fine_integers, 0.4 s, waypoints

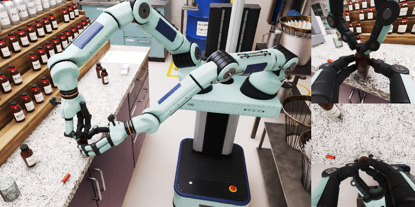R 581 -586 99, 0 0 -100, -100 7 0, 13, tips 0 -18 176, 15 16 177, -15 18 178. L 574 -579 43, 36 -90 -25, -93 -37 0, 33, tips 0 27 176, 15 -28 178, -15 -29 178. Camera 1229 -157 722, -81 -16 -56, -18 98 -1
58119,-58585,9878,21409,-22979,11,1297,0,-1810,17560,1517,1625,17671,-1517,1850,17786,57376,-57859,4251,17039,-11547,13199,3318,0,2746,17586,1517,-2779,17823,-1517,-2866,17842

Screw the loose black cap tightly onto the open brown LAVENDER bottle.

58108,-58541,9814,21332,-23054,2,1470,0,-1899,17557,1517,1775,17695,-1517,1945,17785,57440,-57924,3912,17166,-11497,13209,3652,0,2835,17587,1517,-2966,17848,-1517,-2963,17841
